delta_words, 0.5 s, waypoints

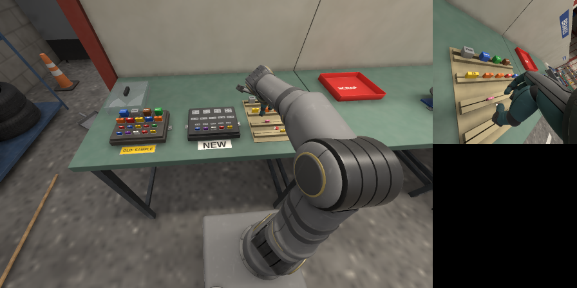R 198 420 492, 4 100 3, 76 -5 65, 14, tips 14 20 90, 14 56 91, 6 37 62. Base. Camera 505, 0 78 62, 100 0 0

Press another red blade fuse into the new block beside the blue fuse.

R right 27 near 3 cw 23 tipleft 1 close 1t501502500i500501500m500500501 B500500500
